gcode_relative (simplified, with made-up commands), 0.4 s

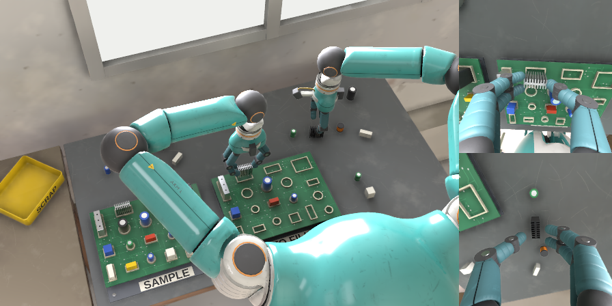R 542 -85 64, 1 0 -100, 99 -17 1, 30, tips 0 -24 146, 12 23 147, -12 23 147. L 434 144 78, -1 2 -100, 11 -99 -2, 33, tips 0 26 145, 12 -25 146, -12 -25 147. Base. Camera -328 350 1289, 55 -12 -83, -20 -98 1

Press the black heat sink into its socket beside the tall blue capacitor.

T1 G91 G1 X0.1 Y0.0 Z-0.3 A0.0 B0.0 C0.0 S29.7
T2 G91 G1 X-0.7 Y0.0 Z-1.5 A-0.1 B-0.2 C0.6 S18.2
T2 M100 (thumb) 0.0 -3.2 -0.9
T2 M100 (index) 0.0 1.0 -0.1
T2 M100 (middle) 0.0 2.0 -0.2
